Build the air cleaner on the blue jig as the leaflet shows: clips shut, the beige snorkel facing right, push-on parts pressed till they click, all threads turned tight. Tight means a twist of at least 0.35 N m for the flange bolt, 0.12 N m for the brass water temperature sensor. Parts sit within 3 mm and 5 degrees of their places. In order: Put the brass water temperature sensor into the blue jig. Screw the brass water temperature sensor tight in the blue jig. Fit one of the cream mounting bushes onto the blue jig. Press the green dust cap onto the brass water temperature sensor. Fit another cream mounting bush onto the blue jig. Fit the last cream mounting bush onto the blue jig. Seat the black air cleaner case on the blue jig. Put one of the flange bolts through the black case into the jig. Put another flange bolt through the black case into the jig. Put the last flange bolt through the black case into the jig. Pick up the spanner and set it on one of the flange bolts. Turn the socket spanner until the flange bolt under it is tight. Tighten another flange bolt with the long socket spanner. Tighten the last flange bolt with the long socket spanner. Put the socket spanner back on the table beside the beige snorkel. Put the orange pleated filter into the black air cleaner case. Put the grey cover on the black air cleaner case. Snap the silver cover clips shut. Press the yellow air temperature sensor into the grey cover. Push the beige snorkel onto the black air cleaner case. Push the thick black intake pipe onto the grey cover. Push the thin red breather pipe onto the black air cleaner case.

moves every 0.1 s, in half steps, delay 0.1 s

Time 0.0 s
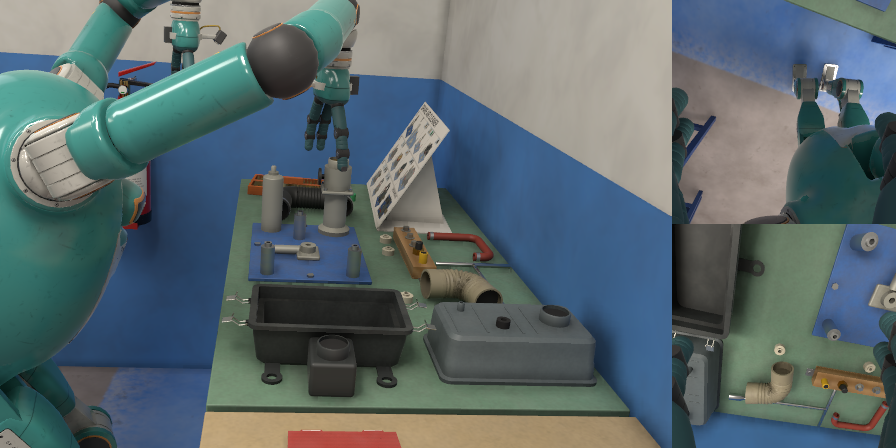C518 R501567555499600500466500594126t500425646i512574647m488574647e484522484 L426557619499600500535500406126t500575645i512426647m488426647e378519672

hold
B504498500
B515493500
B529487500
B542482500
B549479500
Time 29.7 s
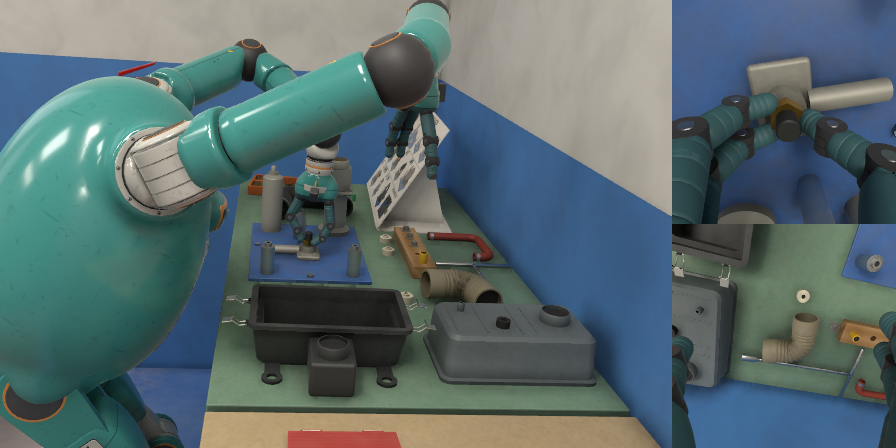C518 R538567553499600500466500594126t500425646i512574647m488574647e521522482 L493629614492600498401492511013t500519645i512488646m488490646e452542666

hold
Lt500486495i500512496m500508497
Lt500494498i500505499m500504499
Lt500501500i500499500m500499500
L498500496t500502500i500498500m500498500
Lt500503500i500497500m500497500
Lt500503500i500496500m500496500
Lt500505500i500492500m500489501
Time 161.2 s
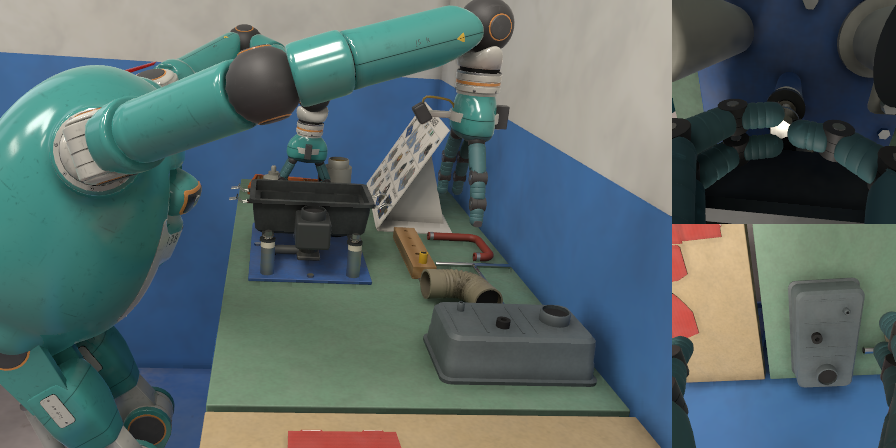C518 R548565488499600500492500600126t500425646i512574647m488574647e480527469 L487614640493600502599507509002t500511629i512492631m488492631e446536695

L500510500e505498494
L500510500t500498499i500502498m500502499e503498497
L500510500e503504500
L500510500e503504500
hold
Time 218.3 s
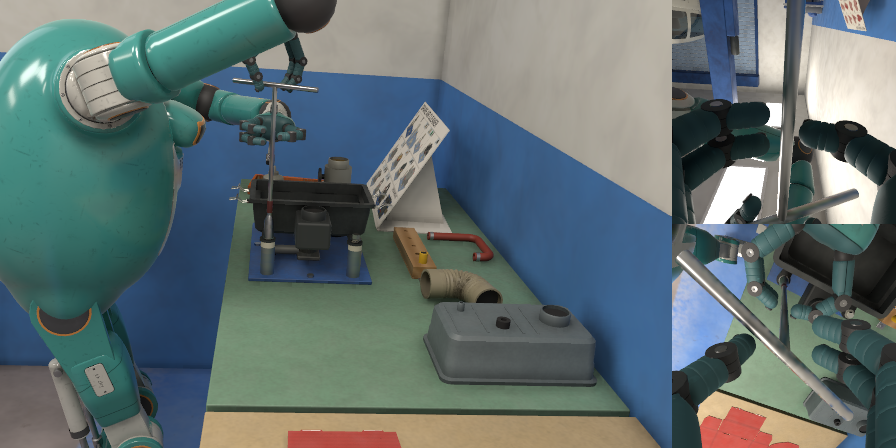C518 R474543586499600500587500549040t500471645i512528647m488528647e488502515 L473569584505499400600500505018t500518629i512483630m488483631e423573699

R506498500500620500500e480468489
R506500500500620500500
R507500498500620500500
R506500497500620500500e478472488
R503500494500620500500
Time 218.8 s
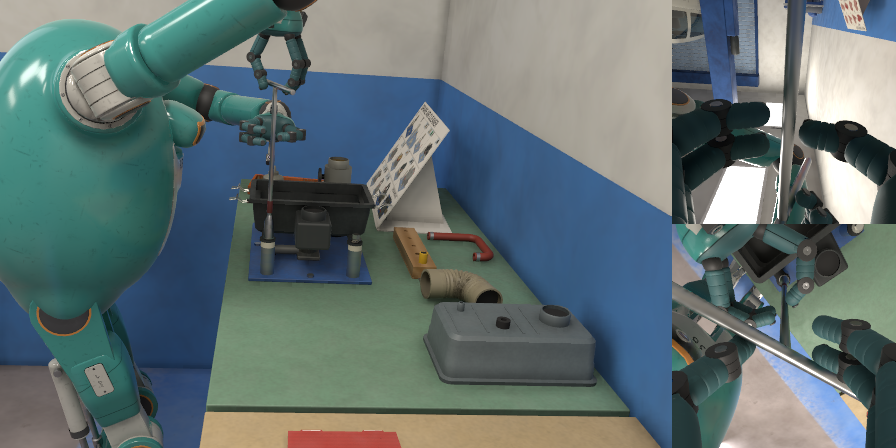C518 R475543586499600500583501444040t500471645i512528647m488528647e484495513 L473569584505499400600500505018t500518629i512483630m488483631e423573700

R503498494501620499500
R503500494500620500500e479474491
R501500493500618500500
R498500493500620500500
R497500494500620500500e474472495
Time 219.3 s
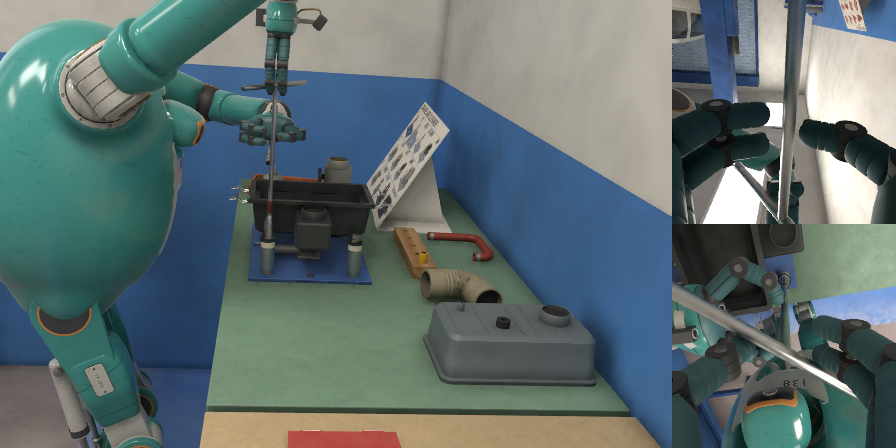C518 R476543584499600500486500401040t500471645i512528647m488528647e477487510 L473569584505499400600500505018t500518629i512483630m488483631e423573699

R497500494500620500500
R496500496500620500500
R496498499500602500500
R499492499500520500500e490490502
R503484503500432500500e507504501
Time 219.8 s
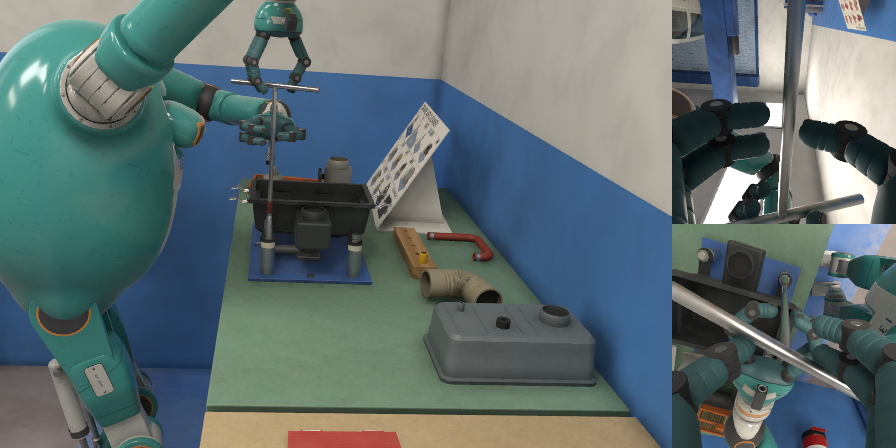C518 R475543583499600500406499466040t500471645i512528647m488528647e471481509 L473569584505499400600500505018t500518629i512483630m488483631e423573700

R504478504500390500500
R504480504500382500500
R503480506500380500500
R502484507500382500500e519518509
R500490506500382500500e517518511
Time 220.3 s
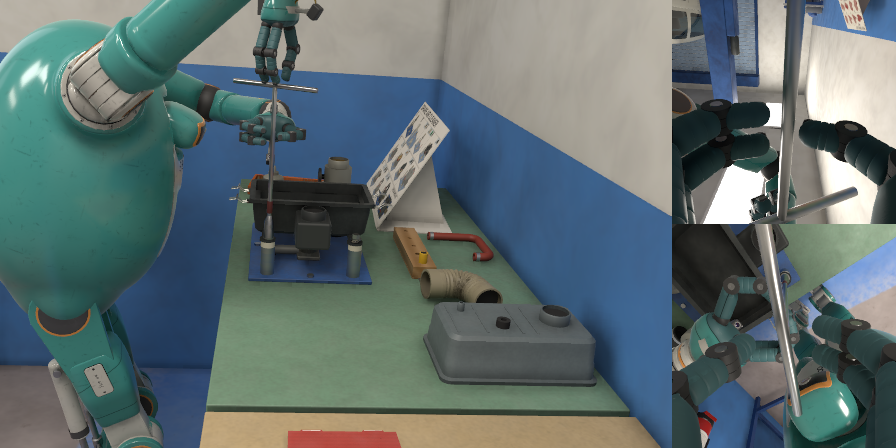C518 R476538584499600501457500410040t500471645i512528647m488528647e476485510 L473569584505499400600500505018t500518629i512483630m488483631e423573700

R497496506500380500500e520522511
R499502504500382500500
R499502504500380500500
R496500504500382500500e520524511
R493500504500380500500
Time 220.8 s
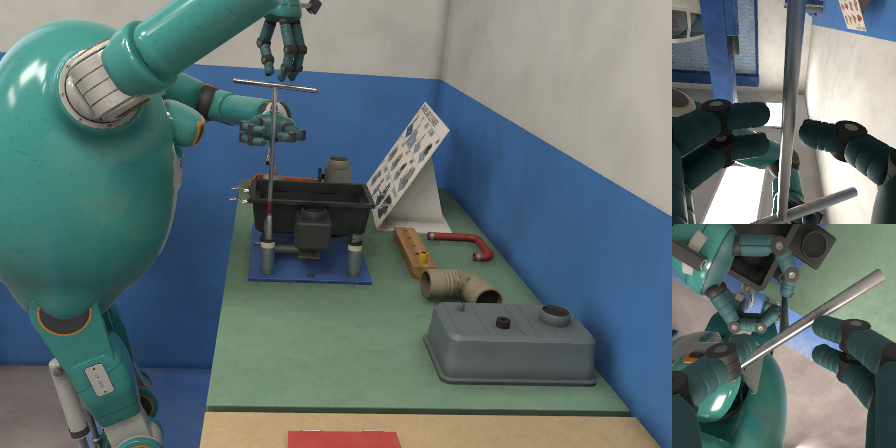C518 R476537585499600500571501429040t500471645i512528647m488528647e482492513 L473569584505499400600500505018t500518629i512483630m488483631e423573699

R493500502500380500500
R494502500500382500500e519526509
R496506499500382500500
R494514497500390500500
R496526499500430500500e514528502
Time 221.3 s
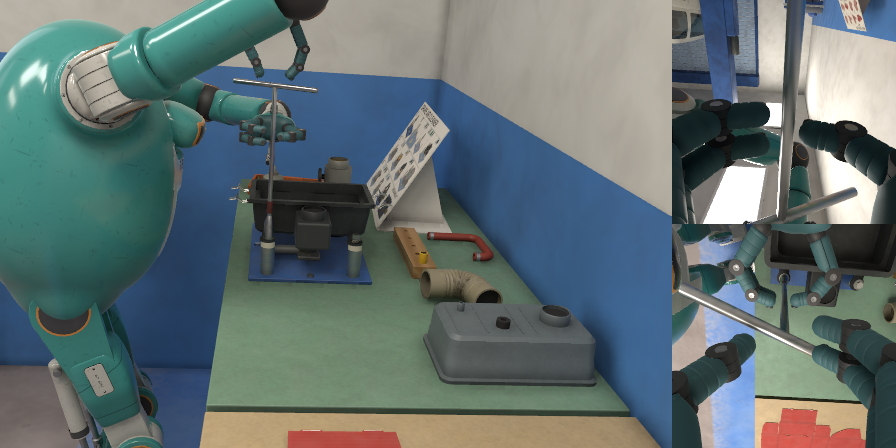C518 R474537586499600500595501532040t500471645i512528647m488528647e487499516 L473569584505499400600500505018t500518629i512483630m488483631e423573700

R499536501500474500500e507518496
R500526500
hold
hold
hold
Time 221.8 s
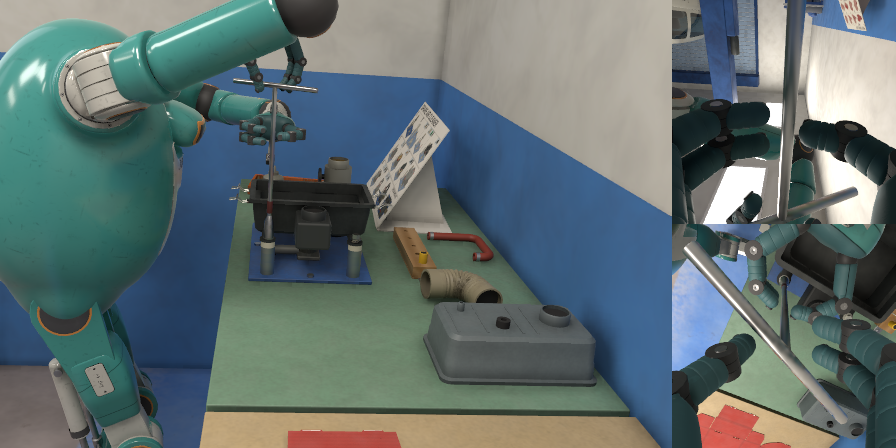C518 R474543586499600500580500560040t500471645i512528647m488528647e489504516 L473569584505499400600500505018t500518629i512483630m488483631e423573699

R501500501500550500500
R504500501500600500500
R506500503500618500500e483468489
R507500501500620500500
R507500498500620500500
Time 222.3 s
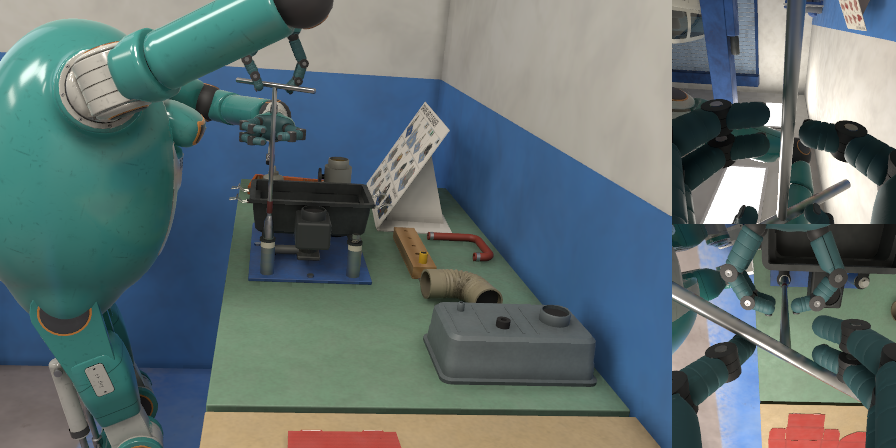C518 R474543586499600500600501506040t500471645i512528647m488528647e487500514 L473569584505499400600500505018t500518629i512483630m488483631e423573700

R506498497500618500500e478470488
R504500496500620500500
R503500494500620500500
R503500494500618500500e478474488
R503498494500618500500
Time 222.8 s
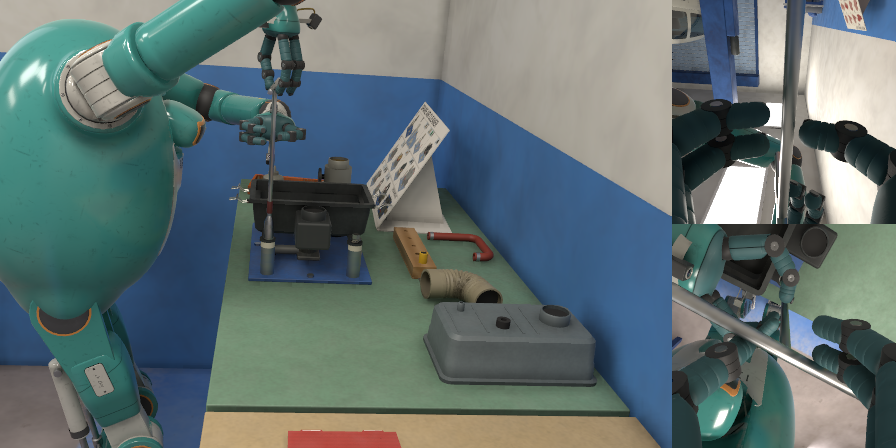C518 R476543585499600500548501412040t500471645i512528647m488528647e482493512 L473569584505499400600500505018t500518629i512483630m488483631e423573700

R500500494500620500500
R498502496500620500500e477474492
R497500494499620499500
R497498494500618500500
R496500496500620500500e476474496
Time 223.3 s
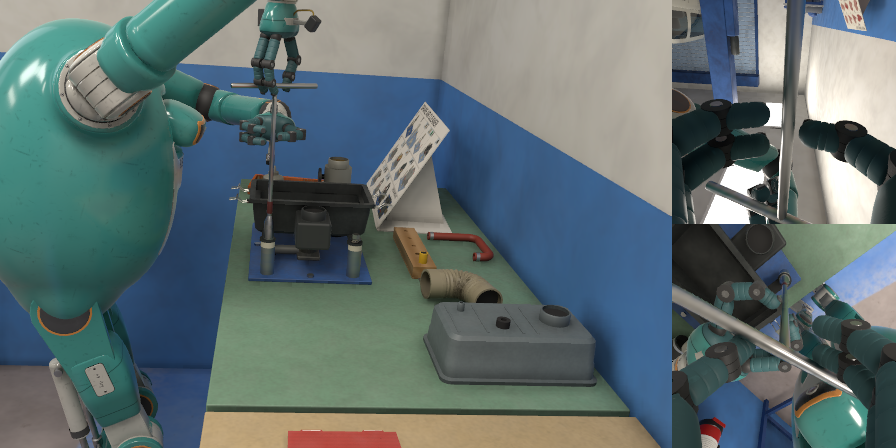C518 R476543584499600500452500413040t500471645i512528647m488528647e476485509 L473569584505499400600500505018t500518629i512483630m488483631e422573699

R494498497500602500500
R500490500500520500500
R504482501500432500500e507508498
R506482503500390500500
R503480506500380500500
